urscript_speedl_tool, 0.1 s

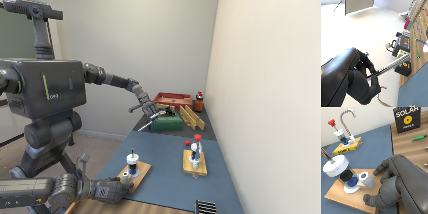R -128 497 479, 31 53 79, 93 -1 -36, 33, tips 16 13 124, 15 80 126, 6 44 74, -10 40 66, -22 40 60. L -17 308 671, 53 60 -60, 17 62 77, 0, tips 17 -37 105, 19 -56 108, 6 -45 63, -10 -43 56, -22 -42 51. Base. Camera 1327, 1 32 95, 100 -4 0

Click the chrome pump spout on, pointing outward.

speedl(in_tool([-0.002, 0.000, -0.003, 0.00, 0.00, 0.00]), a=5) # right
rq_move(160) # right
set_thumb([0.000, 0.000, 0.000]) # right
set_index([0.000, 0.000, 0.000]) # right
set_middle([0.000, 0.000, 0.000]) # right
set_ring([0.000, 0.000, 0.000]) # right
set_little([0.000, 0.000, 0.000]) # right
speedl(in_tool([0.068, -0.150, 0.020, -0.03, -0.49, 0.39]), a=5) # left
rq_move(255) # left
set_thumb([0.000, 0.000, 0.000]) # left
set_index([0.000, 0.000, 0.000]) # left
set_middle([0.000, 0.000, 0.000]) # left
set_ring([0.000, 0.000, 0.000]) # left
set_little([0.000, 0.000, 0.000]) # left
set_base([0.000, 0.000, 0.00])
